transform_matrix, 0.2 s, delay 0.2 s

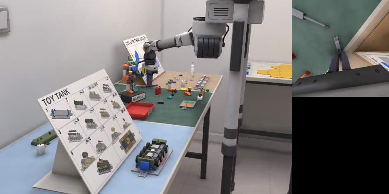R 663 -495 18, 0 0 -100, 76 -65 0, 10. Base. Camera 5 1373 520, 33 -90 -28, -94 -34 1
matrix: 0.651 0.759 0.005 0.663 0.759 -0.651 0.003 -0.495 0.005 0.002 -1.000 0.018; gripper: 0.010
base: 0.000 0.000 0.000

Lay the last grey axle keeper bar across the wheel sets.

matrix: 0.651 0.759 0.005 0.664 0.759 -0.651 0.002 -0.491 0.005 0.003 -1.000 0.068; gripper: 0.007
